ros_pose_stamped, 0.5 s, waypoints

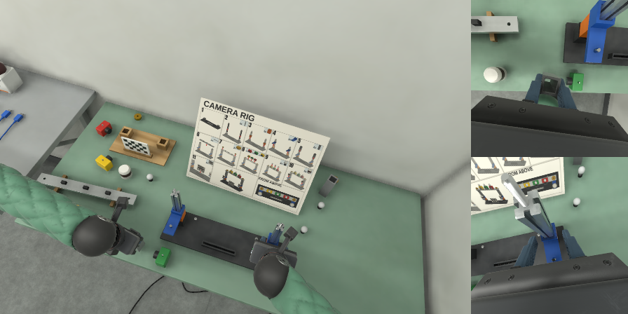R 696 -386 122, 61 1 -79, 1 -100 0, 50. L 592 1 105, 34 -5 -94, -16 -99 -1, 29. Base. Camera 385 -303 978, 54 11 -83, 30 -95 8
right_pose: {position: {x: 0.6959, y: -0.3858, z: 0.1219}, orientation: {x: -0.946, y: -0.002, z: -0.324, w: 0.002}}
right_gripper: {position: 0.0505}
left_pose: {position: {x: 0.5916, y: 0.0010, z: 0.1047}, orientation: {x: 0.981, y: -0.080, z: 0.175, w: 0.011}}
left_gripper: {position: 0.0293}
base: {forward: 0.0000, left: 0.0000, turn_left: 0.000}

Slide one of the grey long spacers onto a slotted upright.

right_pose: {position: {x: 0.6887, y: -0.4157, z: 0.2343}, orientation: {x: -0.964, y: 0.033, z: -0.262, w: -0.007}}
right_gripper: {position: 0.0497}
left_pose: {position: {x: 0.6387, y: -0.0337, z: 0.2290}, orientation: {x: 0.984, y: -0.042, z: 0.175, w: 0.004}}
left_gripper: {position: 0.0176}
